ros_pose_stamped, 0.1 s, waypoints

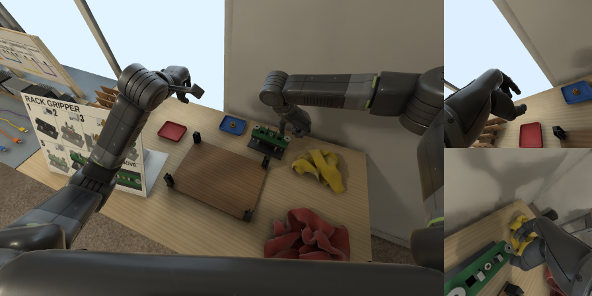R 478 -229 132, 0 0 -100, -2 -100 0, 35, tips 15 22 124, 24 72 125, 6 72 125, -10 40 66, -21 39 59. L 522 130 257, 35 -7 -93, -93 11 -36, 13, tips 15 -27 124, 15 -66 125, 6 -44 74, -10 -40 66, -21 -39 60. Base. Head 2 55. Camera 70 2 621, 56 2 -83, 4 -100 0
right_pose: {position: {x: 0.4782, y: -0.2293, z: 0.1315}, orientation: {x: 1.000, y: -0.009, z: 0.001, w: 0.000}}
right_gripper: {position: 0.0351}
right_thumb: {thumb_x: 0.0152, thumb_y: 0.0216, thumb_z: 0.1241}
right_index: {index_x: 0.0236, index_y: 0.0717, index_z: 0.1254}
right_middle: {middle_x: 0.0060, middle_y: 0.0718, middle_z: 0.1253}
right_ring: {ring_x: -0.0096, ring_y: 0.0401, ring_z: 0.0657}
right_little: {little_x: -0.0212, little_y: 0.0390, little_z: 0.0594}
left_pose: {position: {x: 0.5217, y: 0.1302, z: 0.2573}, orientation: {x: -0.651, y: 0.736, z: -0.144, w: 0.112}}
left_gripper: {position: 0.0132}
left_thumb: {thumb_x: 0.0146, thumb_y: -0.0267, thumb_z: 0.1245}
left_index: {index_x: 0.0150, index_y: -0.0661, index_z: 0.1252}
left_middle: {middle_x: 0.0062, middle_y: -0.0438, middle_z: 0.0742}
left_ring: {ring_x: -0.0099, ring_y: -0.0402, ring_z: 0.0659}
left_little: {little_x: -0.0213, little_y: -0.0389, little_z: 0.0597}
base: {forward: 0.0000, left: 0.0000, turn_left: 0.000}
head: {pan: 0.036, tilt: 0.961}

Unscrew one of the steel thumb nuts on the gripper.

right_pose: {position: {x: 0.4802, y: -0.2312, z: 0.1015}, orientation: {x: 1.000, y: -0.007, z: -0.001, w: 0.002}}
right_gripper: {position: 0.0347}
right_thumb: {thumb_x: 0.0152, thumb_y: 0.0209, thumb_z: 0.1245}
right_index: {index_x: 0.0238, index_y: 0.0714, index_z: 0.1256}
right_middle: {middle_x: 0.0060, middle_y: 0.0719, middle_z: 0.1254}
right_ring: {ring_x: -0.0097, ring_y: 0.0401, ring_z: 0.0655}
right_little: {little_x: -0.0210, little_y: 0.0388, little_z: 0.0598}
left_pose: {position: {x: 0.5218, y: 0.1304, z: 0.2578}, orientation: {x: -0.653, y: 0.735, z: -0.148, w: 0.112}}
left_index: {index_x: 0.0146, index_y: -0.0666, index_z: 0.1252}
left_middle: {middle_x: 0.0060, middle_y: -0.0439, middle_z: 0.0733}
left_little: {little_x: -0.0210, little_y: -0.0389, little_z: 0.0598}
base: {forward: -0.0002, left: 0.0001, turn_left: 0.000}
head: {pan: 0.033, tilt: 0.955}
